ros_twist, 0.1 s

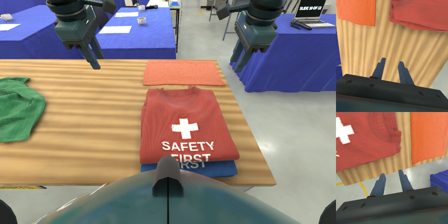R 499 -212 1015, 19 -1 -98, 98 1 19, 36. L 497 213 1026, 20 -1 -98, -98 1 -20, 36. Base. Head 0 48. Camera 108 0 1224, 67 0 -74, 0 -100 0

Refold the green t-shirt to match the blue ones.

right_twist: {linear: {x: 0.000, y: 0.000, z: 0.000}, angular: {x: 0.00, y: 0.00, z: 0.00}}
right_gripper: {position: 0.036}
left_twist: {linear: {x: 0.000, y: 0.000, z: 0.000}, angular: {x: 0.00, y: 0.00, z: 0.00}}
left_gripper: {position: 0.036}
cmd_vel: {linear: {x: -0.014, y: 0.145}, angular: {z: 0.00}}
head: {pan: 0.00, tilt: 0.00}
